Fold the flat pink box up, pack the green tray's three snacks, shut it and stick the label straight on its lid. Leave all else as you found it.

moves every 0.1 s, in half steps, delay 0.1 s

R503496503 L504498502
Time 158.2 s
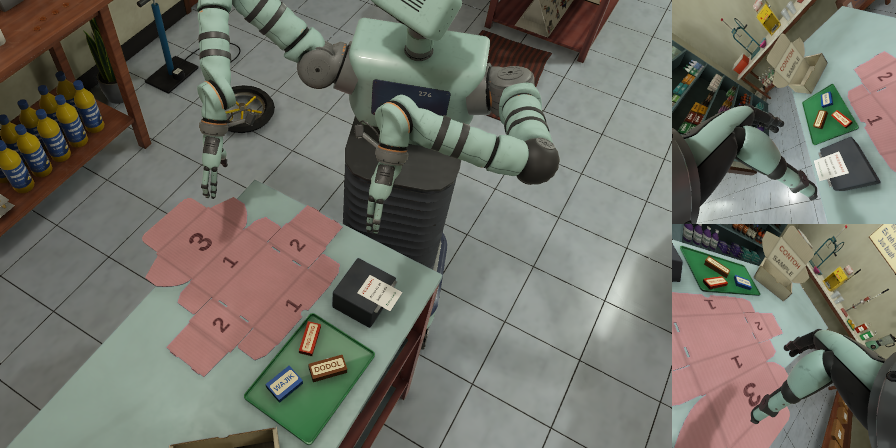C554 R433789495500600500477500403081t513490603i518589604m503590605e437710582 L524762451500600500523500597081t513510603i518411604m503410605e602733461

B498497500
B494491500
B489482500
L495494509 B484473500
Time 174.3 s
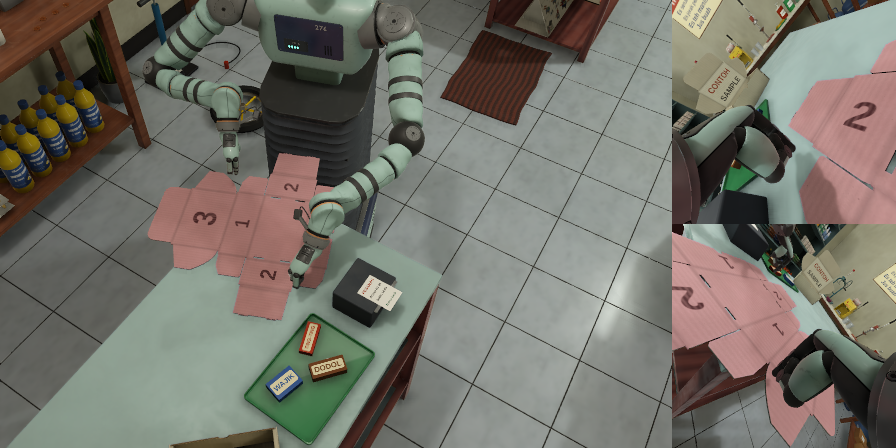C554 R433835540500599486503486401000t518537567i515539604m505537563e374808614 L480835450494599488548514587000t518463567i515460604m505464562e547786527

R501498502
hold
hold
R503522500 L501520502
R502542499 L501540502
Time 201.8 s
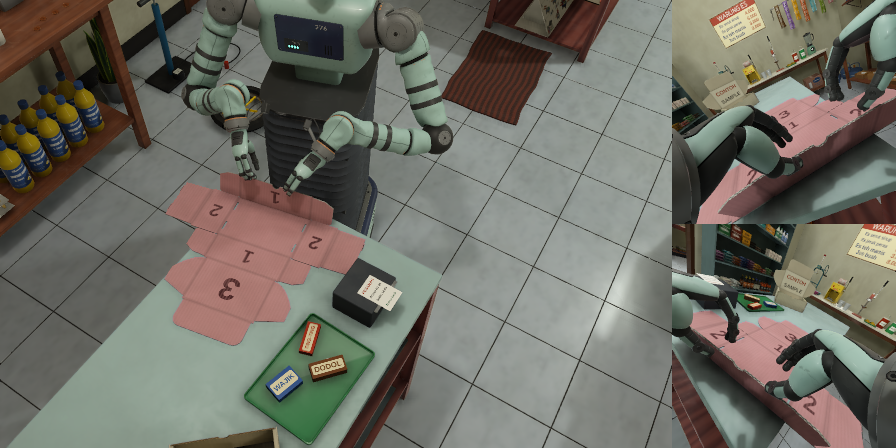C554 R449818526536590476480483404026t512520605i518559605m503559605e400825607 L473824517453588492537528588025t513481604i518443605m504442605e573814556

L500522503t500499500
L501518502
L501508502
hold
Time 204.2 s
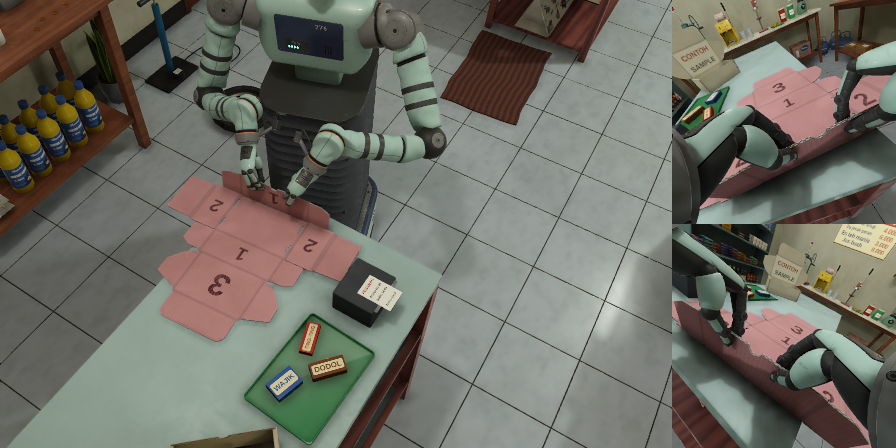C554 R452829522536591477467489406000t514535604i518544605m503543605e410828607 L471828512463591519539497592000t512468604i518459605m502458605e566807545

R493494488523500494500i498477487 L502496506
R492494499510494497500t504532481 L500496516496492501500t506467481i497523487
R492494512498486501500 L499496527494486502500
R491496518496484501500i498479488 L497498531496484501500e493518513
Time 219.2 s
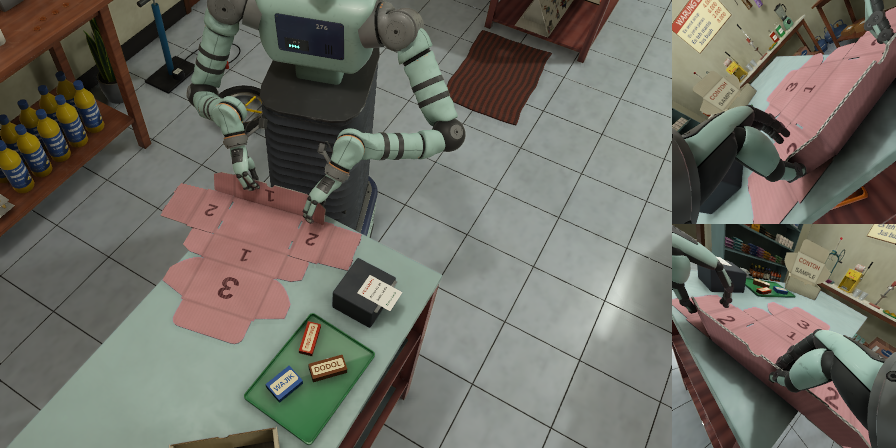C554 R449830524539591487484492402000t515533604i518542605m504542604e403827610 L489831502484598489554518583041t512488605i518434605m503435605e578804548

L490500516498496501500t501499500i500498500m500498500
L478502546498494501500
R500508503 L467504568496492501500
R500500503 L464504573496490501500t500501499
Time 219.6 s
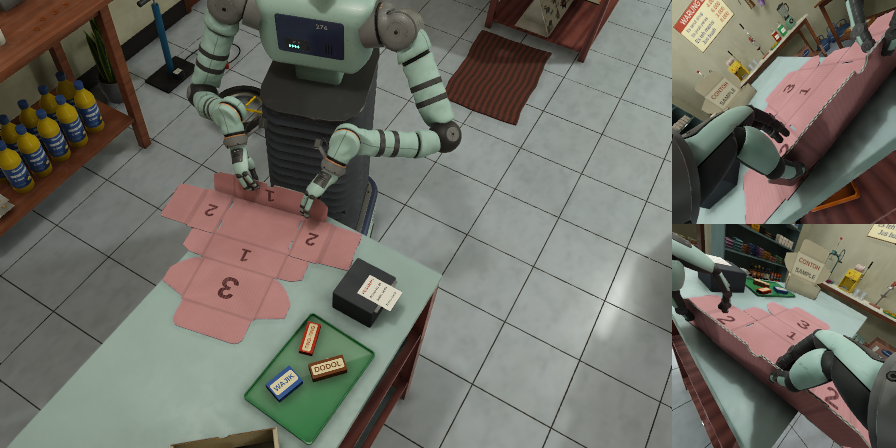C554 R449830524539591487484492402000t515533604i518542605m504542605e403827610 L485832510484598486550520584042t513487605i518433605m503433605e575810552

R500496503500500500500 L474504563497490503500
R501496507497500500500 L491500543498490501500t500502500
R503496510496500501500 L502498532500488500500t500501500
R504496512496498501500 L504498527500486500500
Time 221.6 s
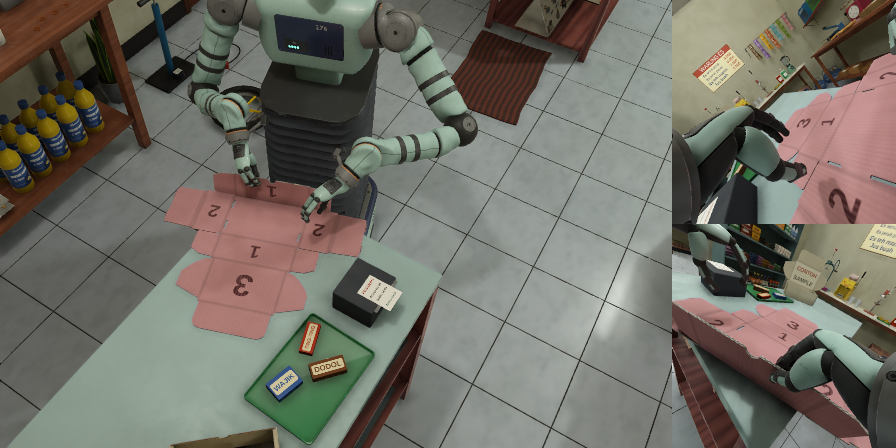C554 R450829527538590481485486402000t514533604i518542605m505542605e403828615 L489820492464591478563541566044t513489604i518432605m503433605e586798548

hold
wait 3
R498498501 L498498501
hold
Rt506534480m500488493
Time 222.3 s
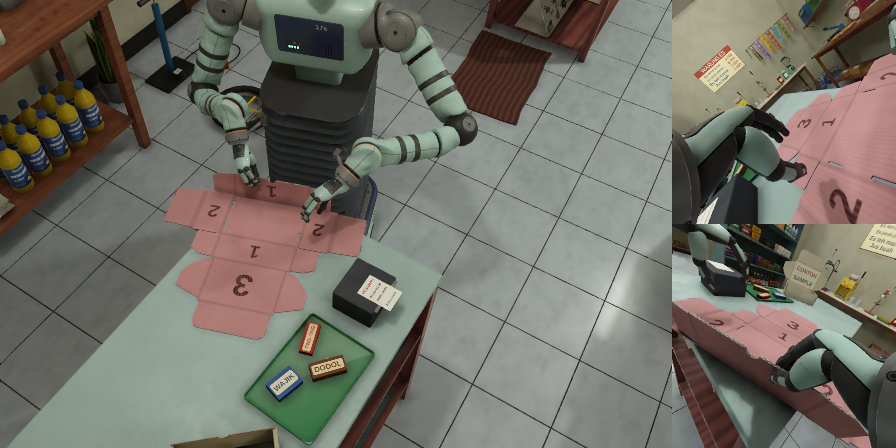C554 R450829527538590481485486402000t514533604i518542605m505542605e403828615 L489820492464591478563541566044t513489604i518432605m503433605e586798549

L500498503
hold
hold
Le488524510
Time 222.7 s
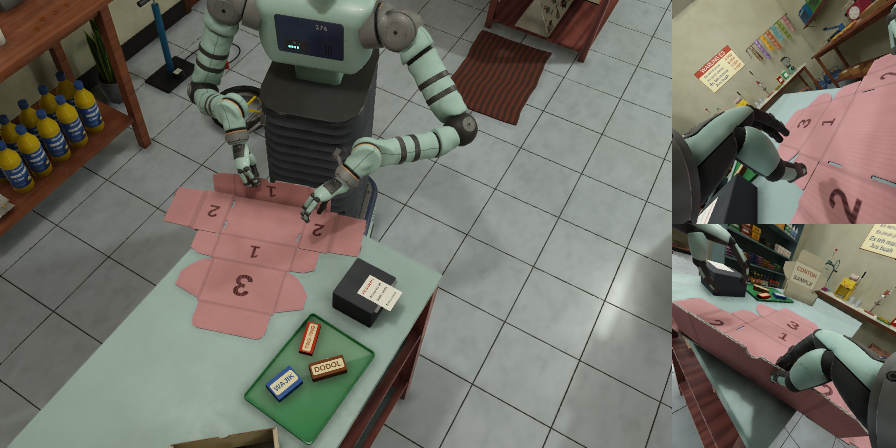C554 R450829527538590481485486402000t514533604i518542605m503542605e403828615 L489820492464591478563541566044t513489604i518432605m503433605e586799549

Le476548525
Le467556532
Le463554530
hold
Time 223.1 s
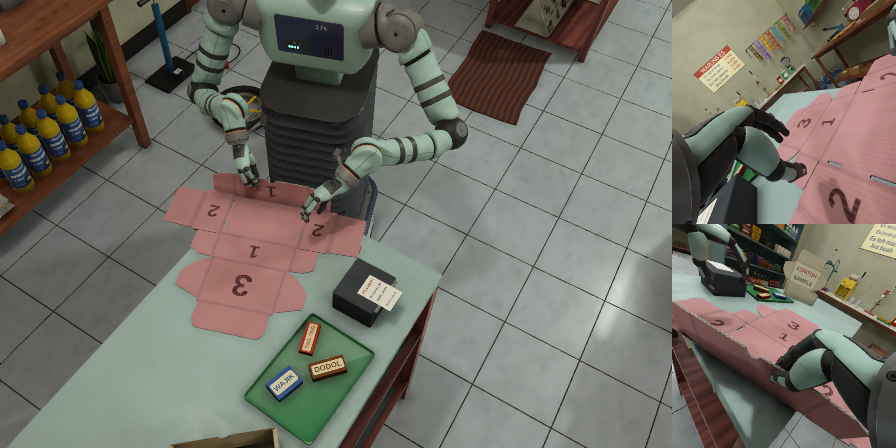C554 R450829527538590481485486402000t514533604i518542605m503542605e403828615 L489820493464591478563541566044t513489604i518432605m503433605e580810555

hold
hold
hold
L503506472495512504500e504486486
R500496503 L505514442492524506500e510464468
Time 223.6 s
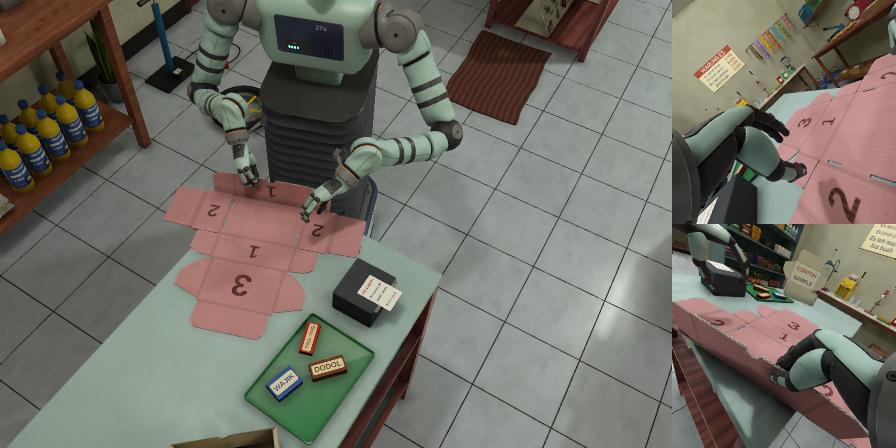C554 R450829527538590481485486402000t514533604i518542605m503542605e403828614 L489821492463590478564542565044t513489604i518432605m503433605e579809554

R500480500 L509516431491526508500
R500464500 L510518430489526509500
R501458502 L510526433491524508500e478476464
R500454503 L509536441491520508500
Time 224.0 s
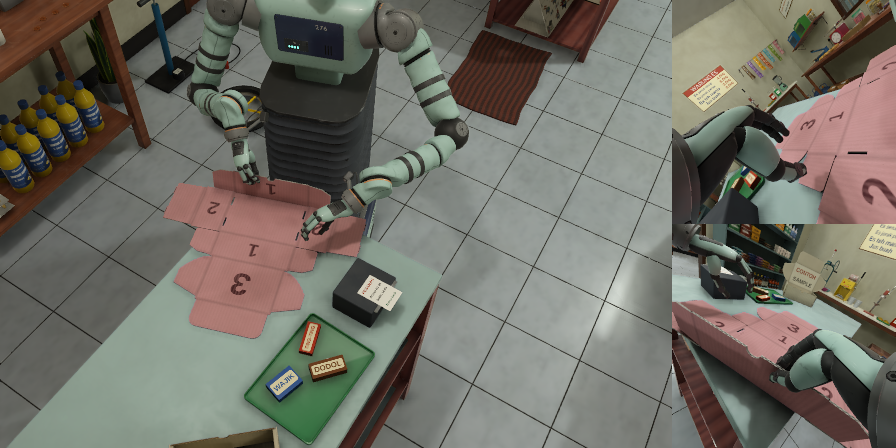C554 R450825526539590482485486402000t514533604i518542605m503542605e403827611 L490826476454587480573549548044t513489604i518432605m503433605e579801545

R498454504 L504554466492514506500
R500458503 L497566490
R500474503 L486544501
L473514504
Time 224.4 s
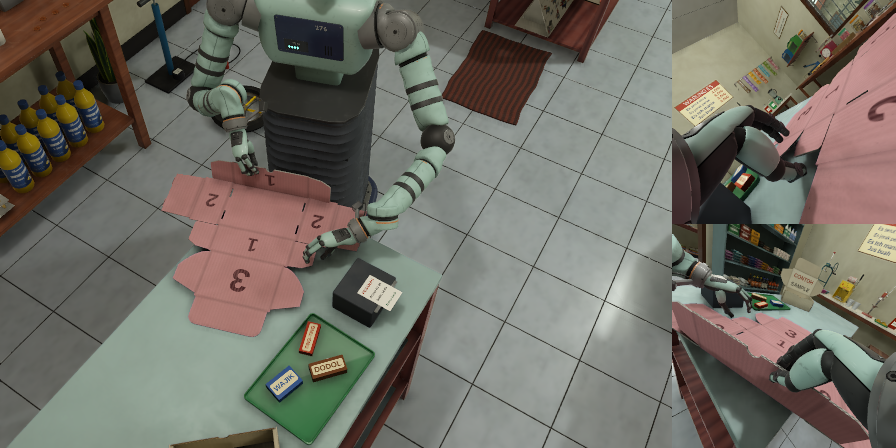C554 R450816526538590481485486402000t514533604i518543605m503542605e404826606 L490838470449584482574554540044t513489604i518433605m503433605e569807546

L467498504
R500502500 L470496504
R500524500 L481496502
R500546503
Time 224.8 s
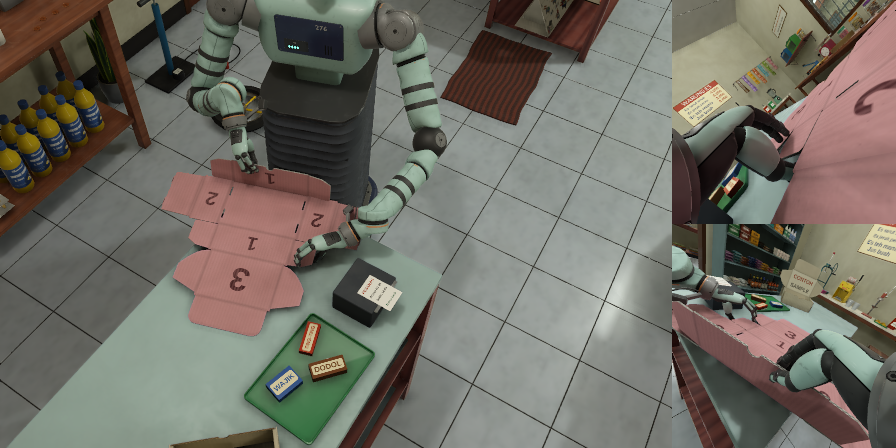C554 R450817526539590482485486402000t514533604i518543605m503542605e403826607 L484839470449584481575554540044t513489604i518433605m503433605e565807545

R500556503
R500554503t504526487i499484492m501491495
R500530503t501509497i499494498m501497499
Rt500499500i500501500m500501500
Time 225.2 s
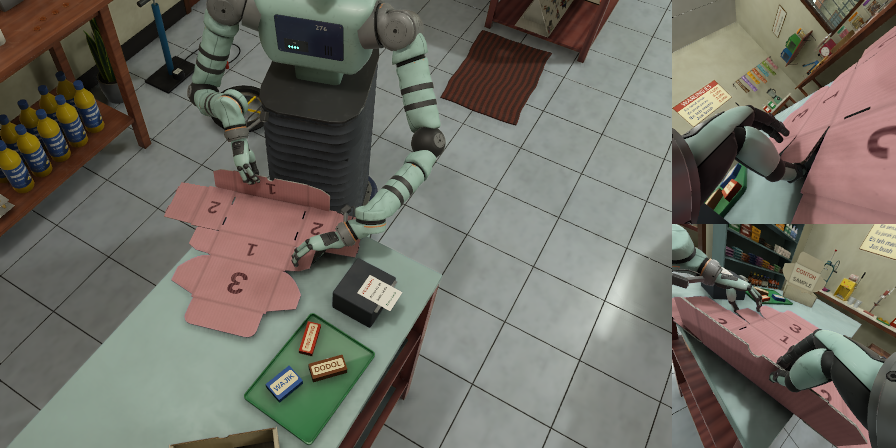C554 R450829526539590481485486402000t514533604i517543605m502542605e403828614 L483839470450584481575554540044t512489604i518433605m503433605e565807545

R500496503t500499500i501501500m501502500
R500494503t500499500i501502500m500502500
R501492502t500499500i500502500m500503500
R500488500500498500500
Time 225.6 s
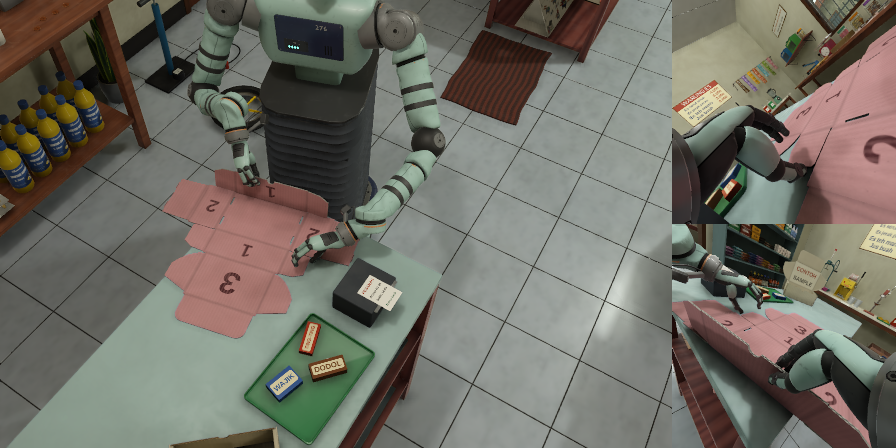C554 R450829527538590482485486402002t514530605i518545605m502544605e403828614 L483839470450584481575554540044t513489604i518433605m503433605e565807544

R499462496500492503500t500493499i500507499m500509500
R500438490499486508500t500488499i500513500m500513500
R502454483499478511500t499484499i500518500m501518500
R502480477500472513500t499482501i500519501m501516501
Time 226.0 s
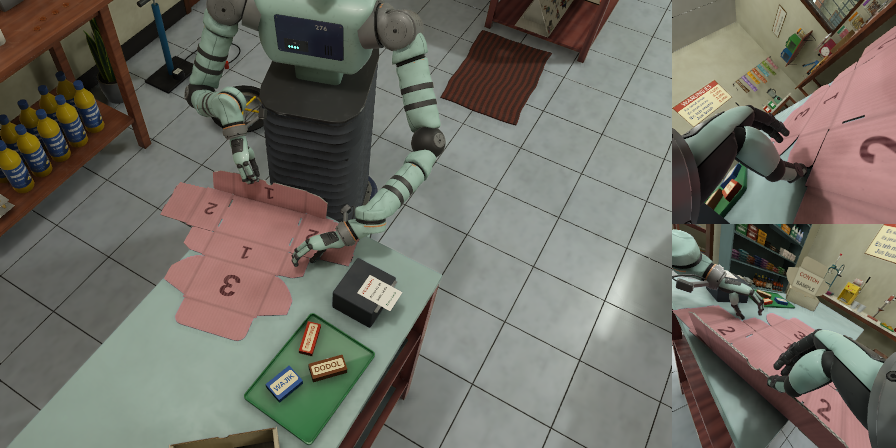C554 R450820525536592484493486401019t514522604i517554605m502554605e400824605 L484839470450584481575554540044t513489604i518433605m503433605e565807544

R500492477500470516500t499481500i500519500m501518500
R500494477499468514500t500481500i500519500m500519500
R501494476499468514500t500483499i500515500m500520500
R501494476500470516500
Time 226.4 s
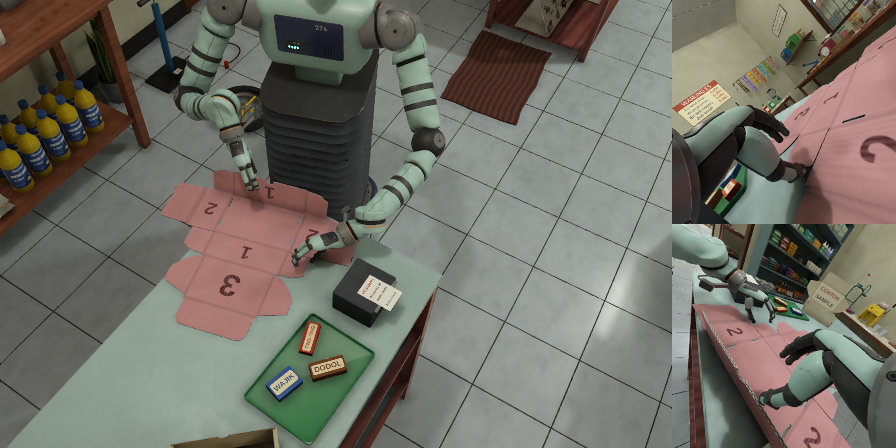C554 R450819519528595492518486403065t513500605i518579606m503577605e394818596 L483839470450584481575553540044t513489604i518433605m503433605e565807545

R501496476500470516500i500506499
R501494476499468514500
R501494476499468514500
R501496476500470516500
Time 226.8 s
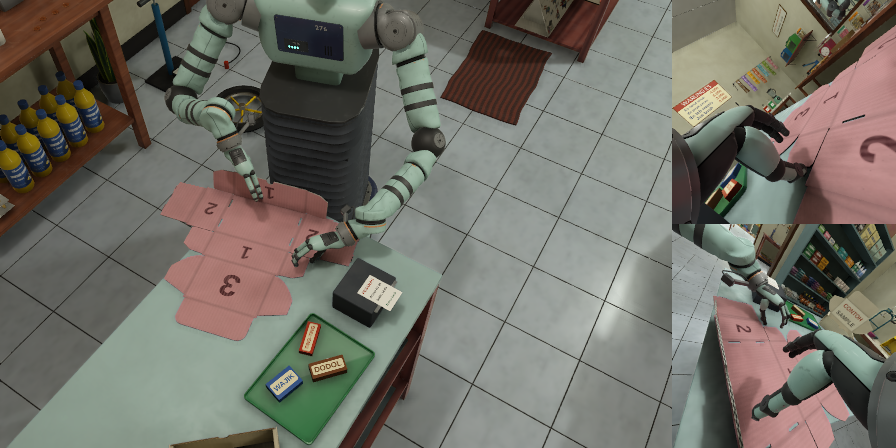C554 R449819514518598497543489410081t512492604i518587605m503587605e392811587 L483839470450584481575553540044t513489604i518433605m503433605e565807545

R501494476500470516500
R502494477499468514500
R502498477499468514500
R501508479499470514500
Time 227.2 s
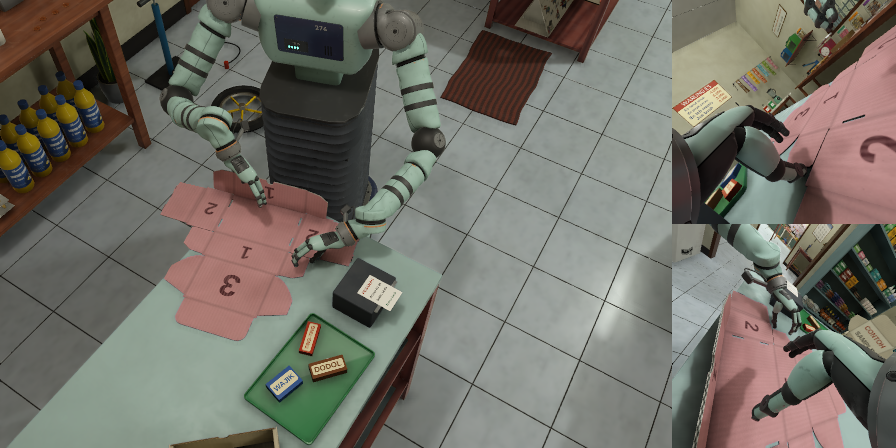C554 R449819508507600500564496424081t512492604i518587605m503587605e392804579 L483839470450584481575553540044t513489604i518433605m503433605e566807545

R501544486500480510500e524508491
R502570493499490506500e527530511
R500550500
hold
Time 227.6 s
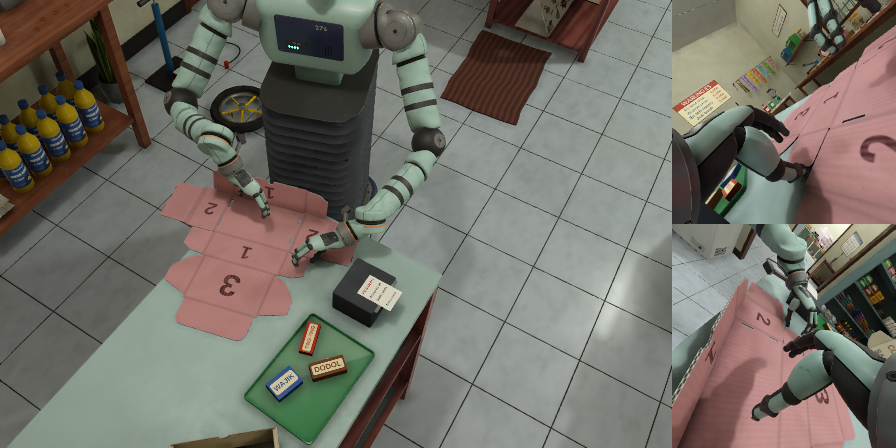C554 R450829505500600500574500433081t512492604i518587605m503587605e396808579 L484839470450584481575553540044t513489604i518433605m503433605e566807545

hold
hold
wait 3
L500494503
hold
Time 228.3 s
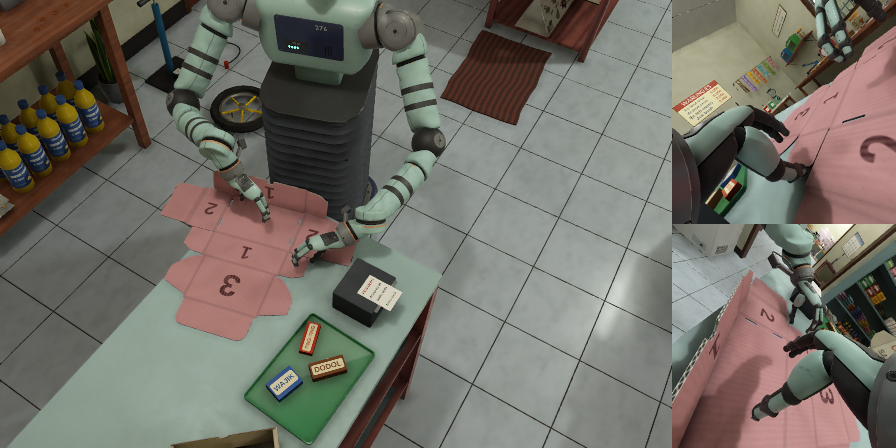C554 R450830505500600500574500433081t512492604i518587605m503587605e396808579 L483839470450584481575554540044t513489604i518433605m503433605e566807545

hold
hold
R486538499500510500500 L498488501501510489500
R476572496500520500500 L496478498502522480500
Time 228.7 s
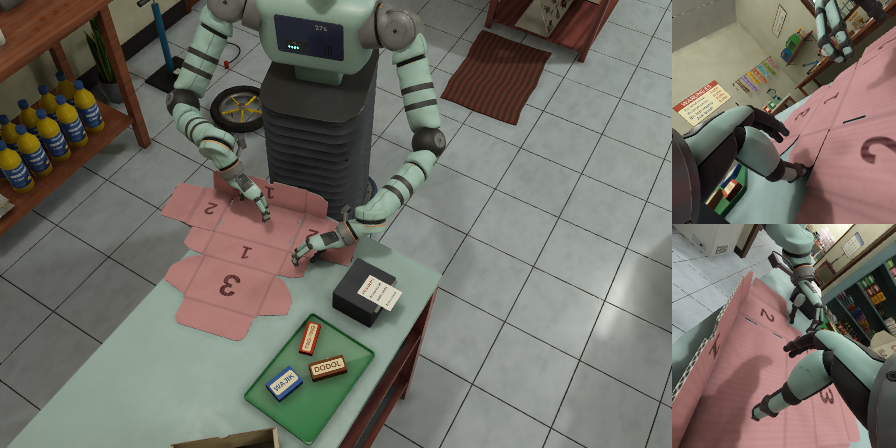C554 R448833504500600500572500430081t512492604i518587605m503587605e397809581 L483838470452586483577551538044t513489604i518433605m503433605e566806543

R483552498500514500500 L495474497502524477500
R494516502 L497476497502522477500
L502482499501514486500
hold
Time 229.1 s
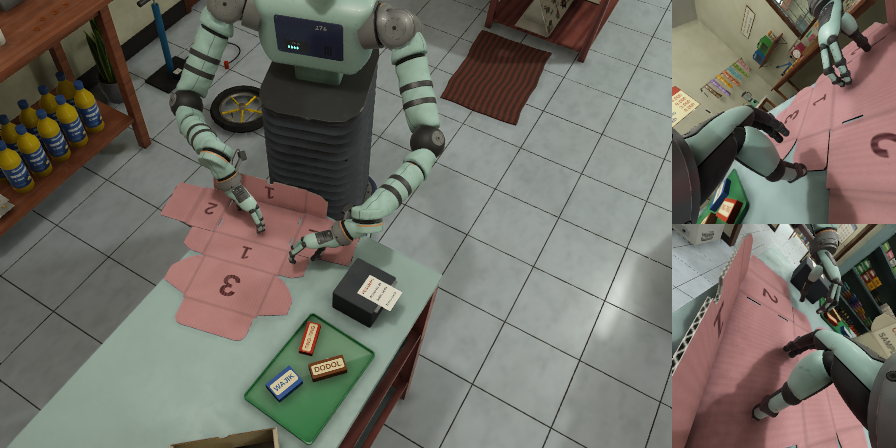C554 R446841504500600500567500426081t512492604i518587605m503587605e397812584 L483834469463592491589538525044t513489604i518433605m503433605e563798536

L500496503
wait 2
Lt500502501i500497501m500504499
Lt500509501i498490501m500515491
Lt500516500i496484500m501526476
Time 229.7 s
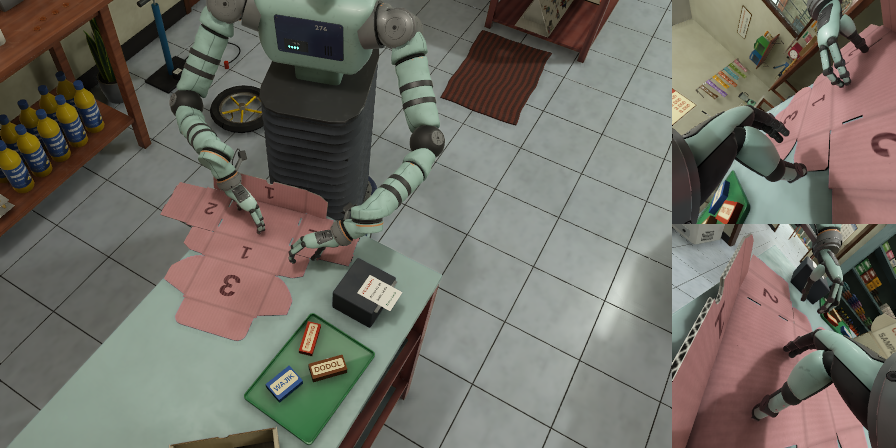C554 R446841504500600500567500426081t512492604i518587605m503587605e397812584 L483834469463592491589538525045t513490605i518431606m503435604e563798536

Lt500518498i496483498m502526464
Lt500514498i497489497m501514470
Lm501505481
hold
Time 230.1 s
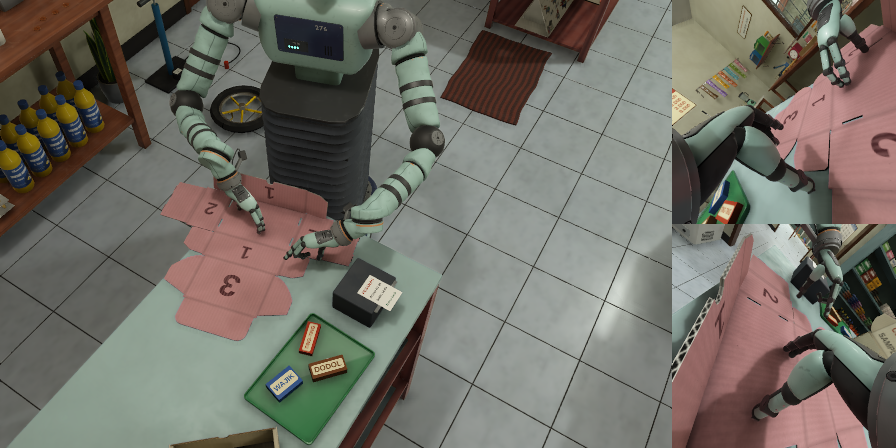C554 R446841504500600500567500426081t512492604i518587605m503587605e397812584 L483834469463592491589538525059t512509604i513413605m505463568e563798536

Lm500501496
hold
Li500496499m500500499
R500500503 L503498503500502497500t500491500i499505499
R500508503 L505502506501502494500t501487497i500511492
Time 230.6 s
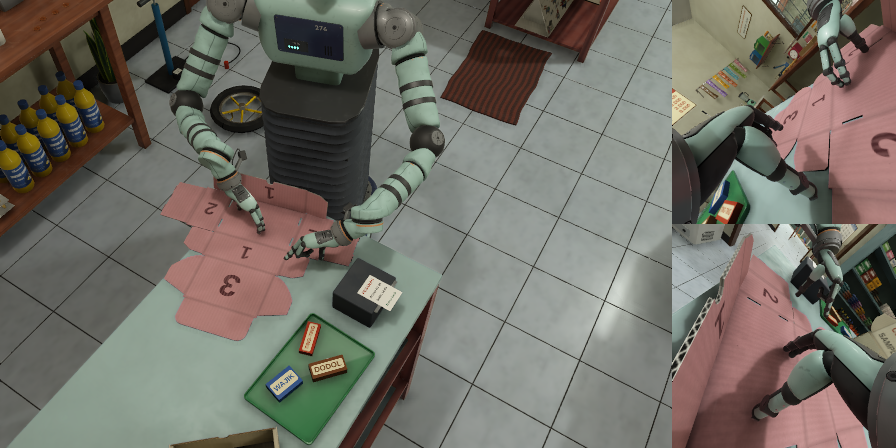C554 R446841504500600500567500426081t512492604i518587605m503587605e397812584 L483834469463593491589538525059t513511603i513414605m505464562e563797536

R501512502 L506504508501502494500t500485490i500513490
R501510502 L508504507501504492500t500487487i500511487
R501510502500498500500 L508504507501504492500t500492492i500502497
R507510502501494502500 L507506505502504493500t500494500i501506499m500500499
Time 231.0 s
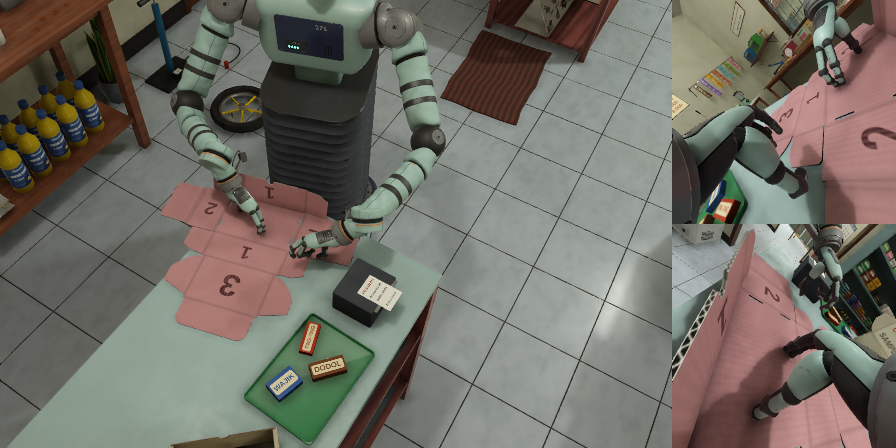C554 R446842504501600499568499427081t512492604i518587605m503587605e398813585 L485836470469595493592532523032t513491593i513430594m505463562e563796535

R511508501503490503500 L508508504502502493500t499501499i500501498m500500501
R513508503504488502500m502501501 L508506504501502492500t500498499i500501500m501500500
R514510504504488502500 L507506505501504492500t501490497i501508499m500500498
R512510506503488503500 L508506507501504494500t500500498i500499498m499500500
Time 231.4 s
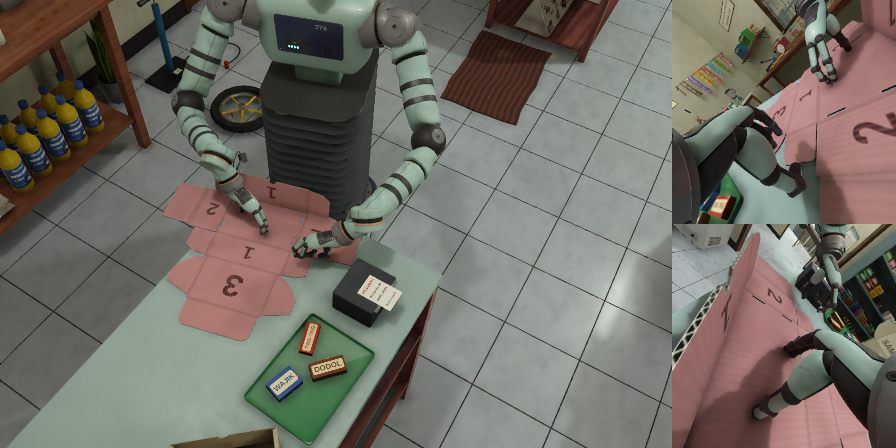C554 R448843504501600499572498431081t513492604i518587605m502588604e399812583 L487838471474596494594527521029t513489593i513432594m506463562e563795534

R509512505504490502500m503500502 L508504507501504494500t500498499i500502498m499500500
R505514503 L509504505502504493500t500503499i500498498m500500501
R503516503t499500500 L508506504502502493500t500502499i500498499
Rm503499502 L507508505501502492500
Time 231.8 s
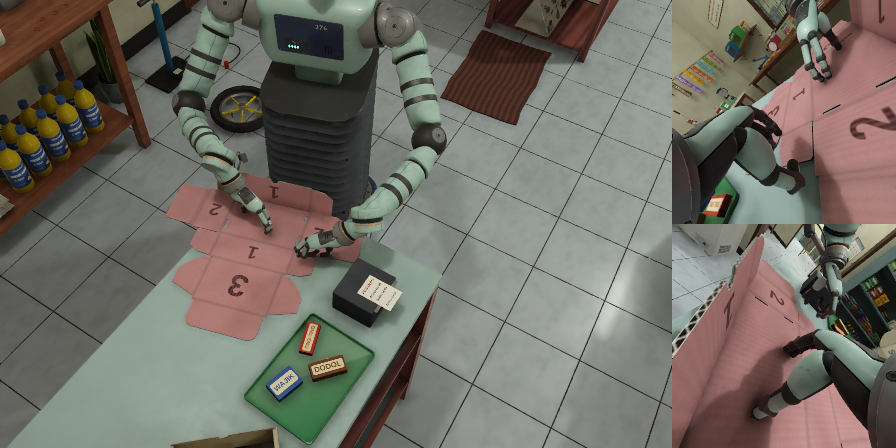C554 R450843504501600498575498434081t513491604i518587605m502588605e399812583 L489840472478597496596522519025t513487591i513434591m505463562e563795534

L507506505501504492500
Rm504499502 L507504505502504493500
L505504503501502494500
hold
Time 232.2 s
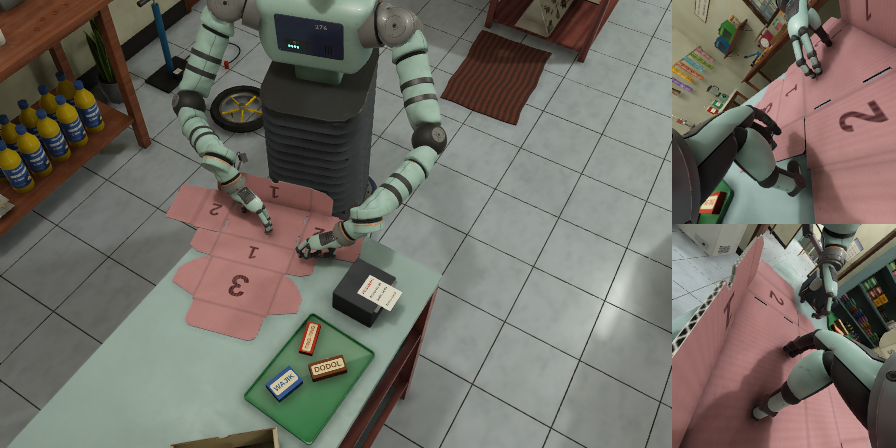C554 R450843504502600498575497434081t513491604i518587605m503588605e399812583 L490842473484599497597517517028t513489590i513432591m505463562e563794534

Rt498500499m504498502
hold
hold
Rt498498500i500499501m502498502
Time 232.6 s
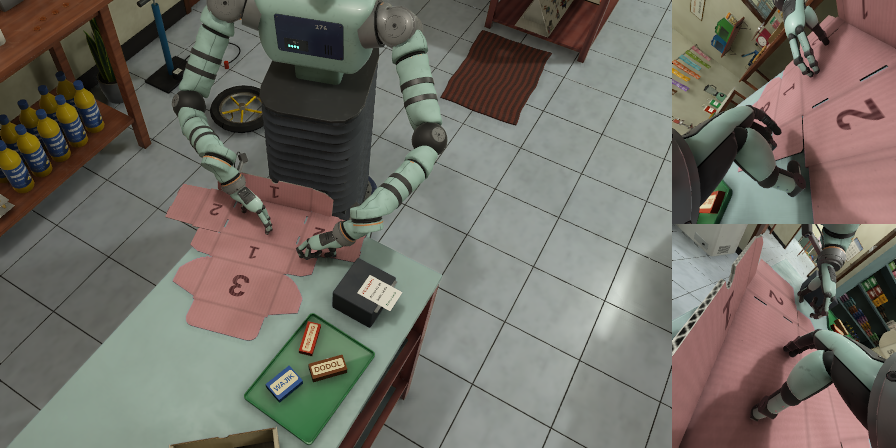C554 R450843504502600498575497434081t514491603i518587605m504589605e399812583 L491842473484599497597516517028t513489590i513432591m505463562e563794534

Rt499505502i500494502m500496501
Rt500513503i500489503m500493501 L502498499
Rt500520504i500489503m500492501 L500500497
Rt500514503i500495501m500494501
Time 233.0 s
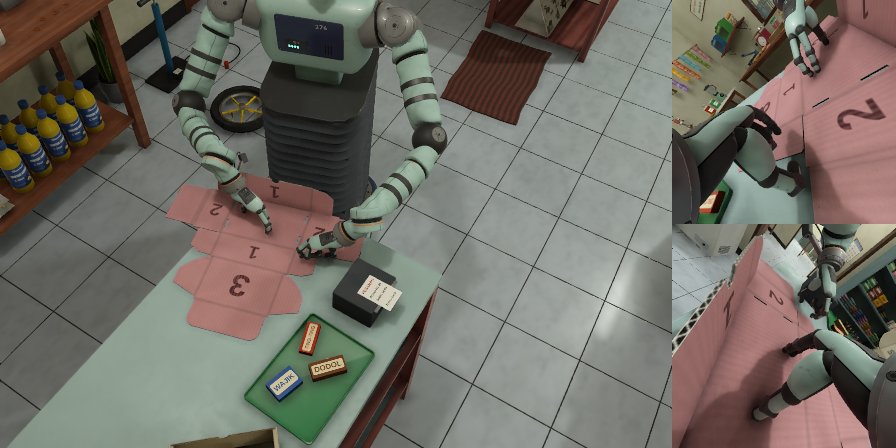C554 R450843504501600498576498435080t513493604i517581607m503588604e399812583 L491842473484599497597516517028t513489590i513432591m505463562e563794534

Rt500508502i500499500m501495501 L498498501
Rt500504501i500501500m501496501
Rt500501500i500503499m501497501 L497498497
Rt501500500m501498501 L487504484500502500500
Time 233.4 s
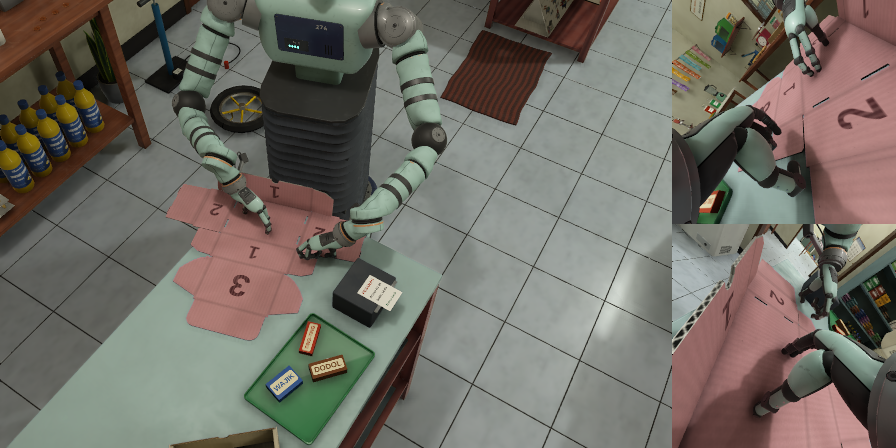C554 R450843504501600499576499435078t512494605i517582606m503588604e399812582 L491842473484599497597516517028t513489590i513432591m505463562e563794534

Rt500499500i500503499 L477512475500504500500
L481516482
Rt500499500 L489516496
L491508502
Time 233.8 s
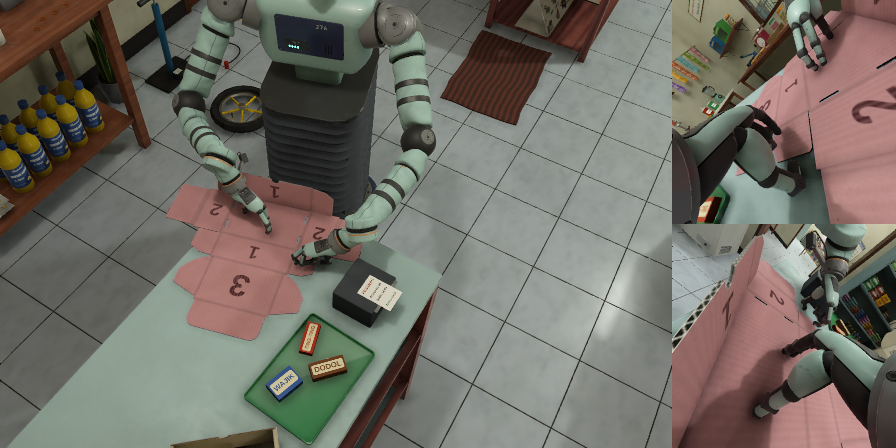C554 R450843504501600499576498435079t513493604i517583606m503589604e399812582 L487845469484599498598516515028t513489590i513432591m505463562e555794532

L489502506
Ri501504499 L485502504
Rt501499500 L487502503500500503500
L494498502498498517500
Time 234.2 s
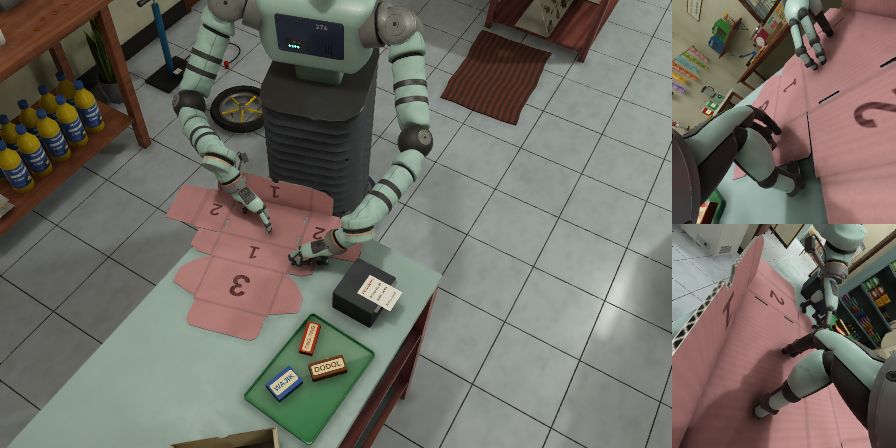C554 R450843504501600499576498435080t512493604i517584606m503589604e399812582 L485845470484599497598516515029t513489590i513432591m505463562e554794532

Rm501499501 L497492503495496529500t501500500
Rt500499500 L498490501494494533500
L498488501494492533500
L498484501495488529500
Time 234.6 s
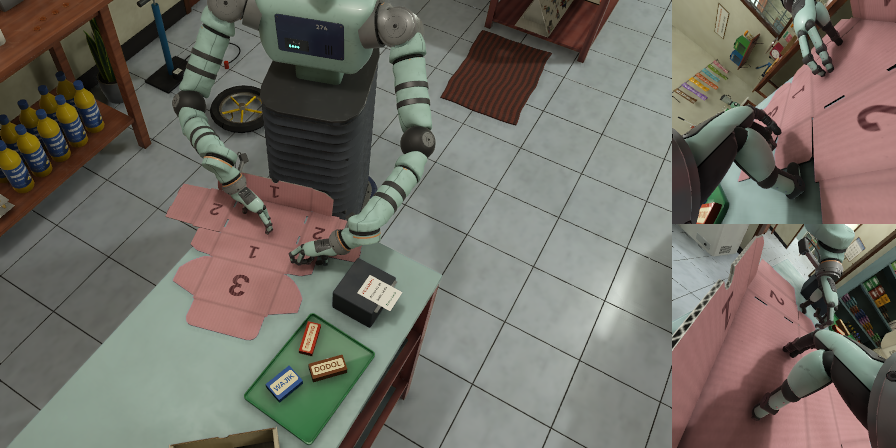C554 R450843504501600499576498435081t513492604i518586605m503588604e399812582 L484844470465593493592536517030t512490591i513432591m505463562e558801537

L498482501496486524500t502498500e519522520
L498480501497490518500
L497478503497494513500
L493476503498496510500t503497499
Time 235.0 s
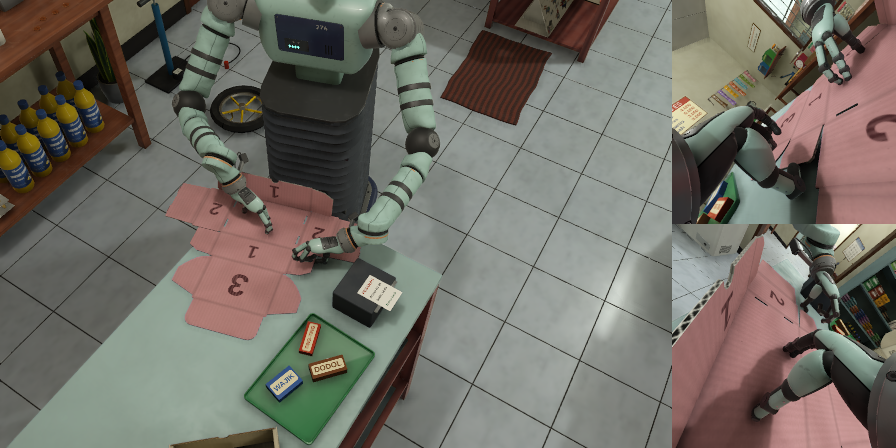C554 R450843504501600499576498435081t513492604i518586605m503587604e399812583 L484839469451586487583551523030t512490591i513432591m505463562e561804540

L490474503t502497499
L487474506499500506500
L485476504499500506500t502499499
L490486503
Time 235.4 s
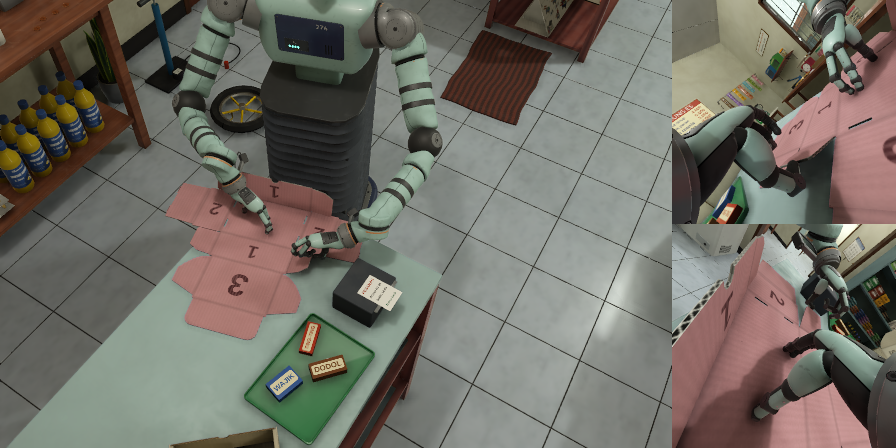C554 R450843504501600499576498435081t513492604i518586605m503587604e399812583 L483835470448584486581554523028t513488590i513432591m505463562e562804541

L494494502
Lt501500500
Lt501501500
L494498502
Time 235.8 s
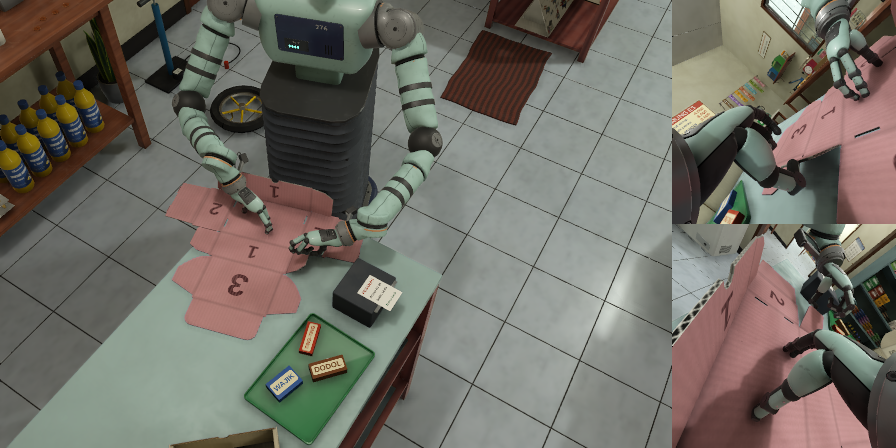C554 R450843504501600499576498435081t513492604i518586605m503587604e399812583 L482833470447584485581555523027t513488590i513432591m505463562e562804540

L479490506
L462484510500502500500t501501500
L452488513502500493500
L446496513504496486500
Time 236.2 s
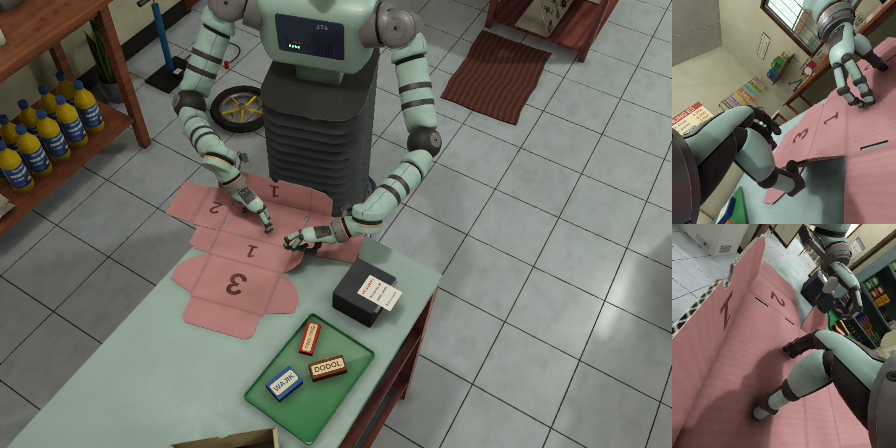C554 R450843505501600498576498435081t514490603i518586605m502585604e399812583 L476830471449585486582553523027t512487590i513432591m505463562e561802538

L444508514505496483500t503502501
L444520514506496482500t503503501
L448532512508496481500t503506501
L451530509508494481500t501507501
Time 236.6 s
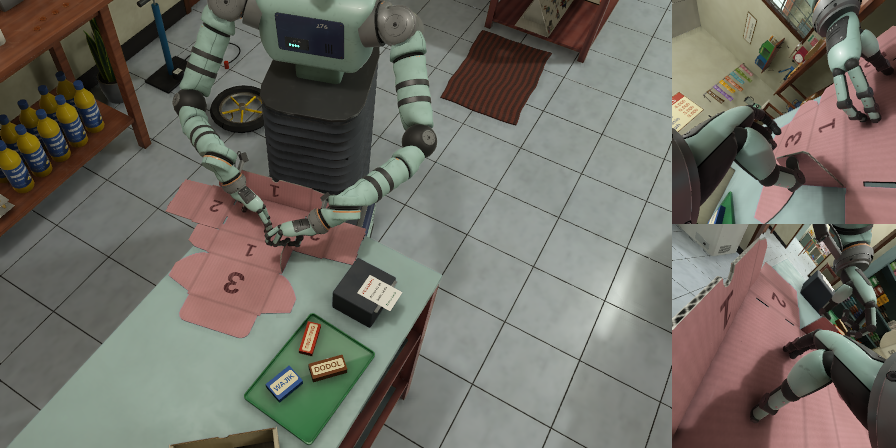C554 R450843505502600498575498434081t514490603i518587605m503585604e399812583 L465833474463592489588539527028t514488591i513432591m505463562e555797534

L459524510506494479500
L465526511505496478500t500502500
L472532507507498477500t499501500
L478534505506500479500t499500500
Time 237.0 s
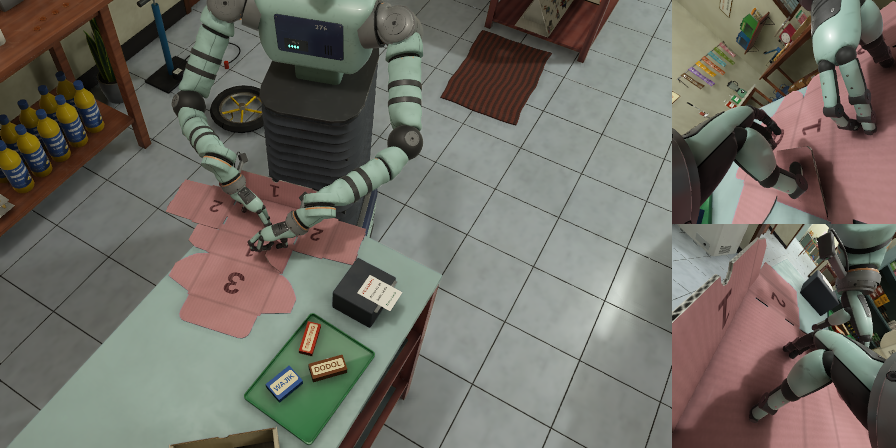C554 R450843504501600498576498435081t514490603i518587605m503585604e399812583 L457841476481598494593520532031t514492591i513432591m505463562e545793530

L487522503503500487500t499499500
L496506501
Lt499498499
hold
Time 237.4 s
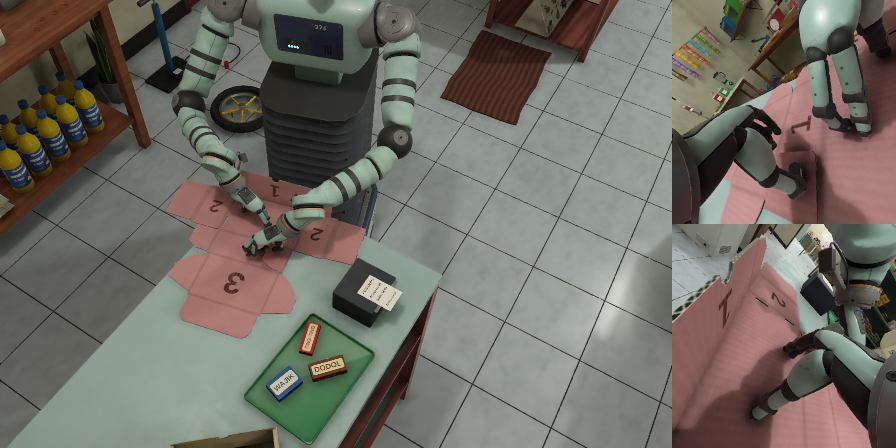C554 R450843504501600499576498435081t514490603i518587605m503585604e399812583 L456842477485599494593516532030t513490591i513432591m505463562e541792530

hold
L504492499501498502500
L517462496498494507500t500499500e535486492
L536430494496492514500
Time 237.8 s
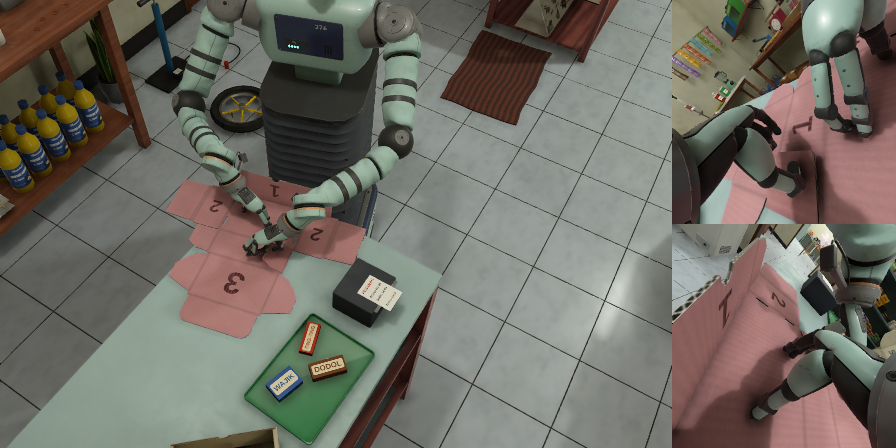C554 R450843504502600499576498435081t514490603i518587605m503585604e399812583 L458839476483598493592518534029t513489590i513432591m505463562e545791529

L551420500494490515500
L560428511496490514500
L563442534498490510500t500501500
L559460550499492506500
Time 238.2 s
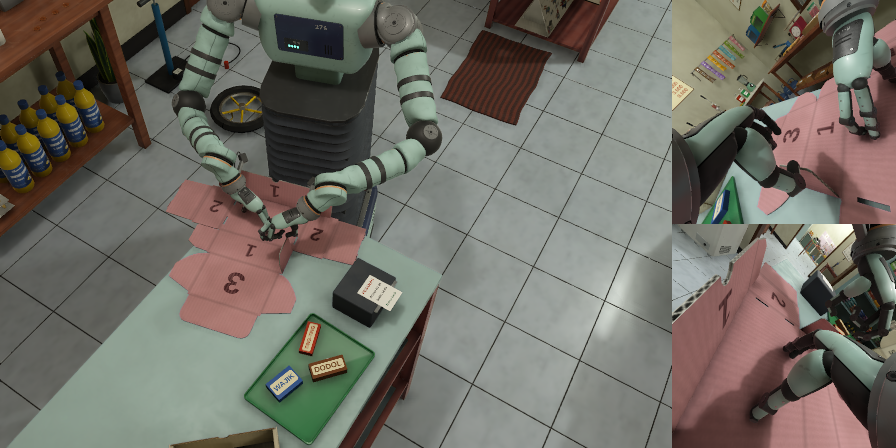C554 R450843504502600499576498435081t514490603i518587605m503585604e399812583 L470823479474596488587528540028t513488590i513432591m505463562e564788531

L535478536500496503500
L511492514
hold
hold
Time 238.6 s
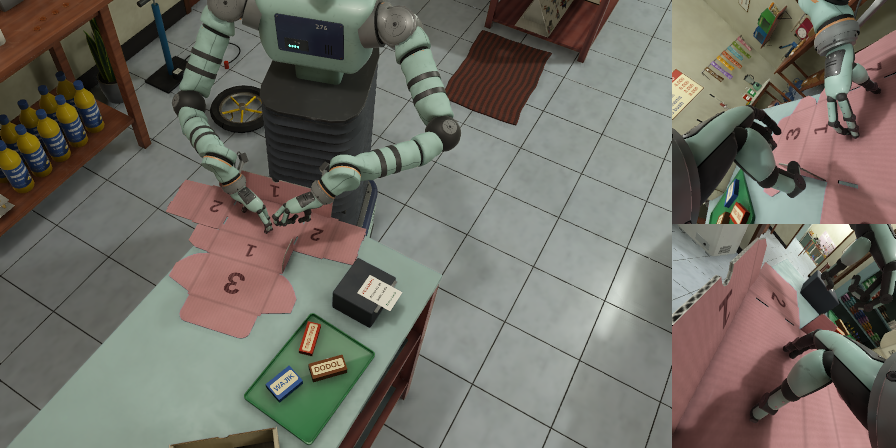C554 R450843504502600499576498435081t514490603i518587605m503585604e399812583 L474821484473595487586530542029t513489591i513432591m505463562e571787533

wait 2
Lt500501501i500498501m500500501
Lt501508507i500488504m499497511
Lt501520510i501473504m498479529
Lt501531504i504466499m498445532
